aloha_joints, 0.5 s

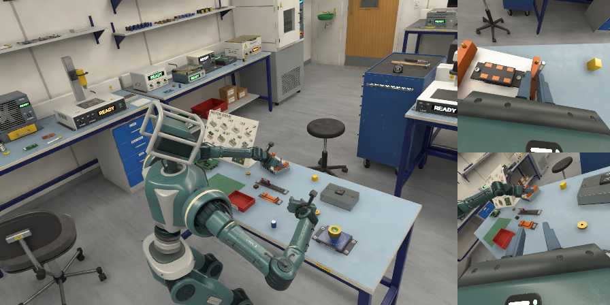R joints 32 67 -43 108 128 -32 136, 495 -196 933, 48 82 -31, 76 -56 -32, 36. L joints 70 27 -82 60 40 -40 -132, 735 195 836, 76 -5 -65, -7 -100 0, 13. Torso joints 346. Base. Camera -305 -1067 1883, 42 76 -50, 83 -54 -12
[1.226, 0.468, -1.438, 1.048, 0.696, -0.698, -2.297, 0.12, 0.565, 1.178, -0.759, 1.877, 2.227, -0.551, 2.382, 0.33, 0.346, 0.000, 0.000, 0.000]

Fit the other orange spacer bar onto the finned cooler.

[1.226, 0.469, -1.435, 1.046, 0.708, -0.695, -2.301, 0.25, 0.565, 1.178, -0.759, 1.877, 2.226, -0.551, 2.382, 0.33, 0.346, 0.000, 0.000, 0.000]
